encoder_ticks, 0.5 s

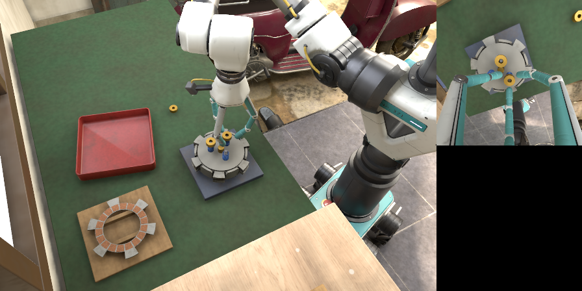R joints 12 121 20 122 -57 83 17, 426 -280 101, 0 0 -100, -93 -36 0, 35, tips 0 -24 200, 21 12 199, -21 12 199. Torso joints 131. Camera 814 87 787, -41 -42 -81, -73 68 2
2182,3429,2281,3441,1395,2997,2239,35,0,-24,200,21,12,199,-21,12,199,131

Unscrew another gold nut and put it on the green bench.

2182,3428,2280,3440,1394,2997,2238,17,0,-14,199,13,8,199,-13,8,199,131
